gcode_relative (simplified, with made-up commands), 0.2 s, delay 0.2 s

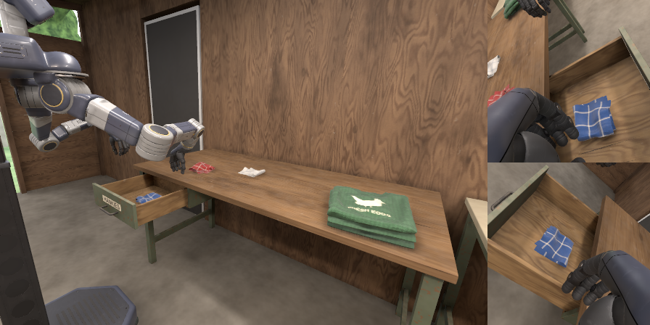R 481 -186 915, 0 0 -100, 3 100 0, 45, tips 15 17 124, 21 77 126, 4 77 126, -13 77 122, -28 79 110. L 416 294 933, 0 0 -100, -27 96 0, 21, tips 15 -29 124, 21 -65 126, 4 -65 125, -13 -65 121, -27 -68 109. Base. Camera -146 -1080 1243, 76 60 -26, 63 -78 2

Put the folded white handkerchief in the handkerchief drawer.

T1 G91 G1 X0.9 Y-1.3 Z-0.7 A0.0 B0.0 C0.0 S44.8
T2 G91 G1 X0.9 Y-1.4 Z0.0 A0.0 B0.0 C0.0 S20.9
M100 (base) 28.7 -30.3 0.1
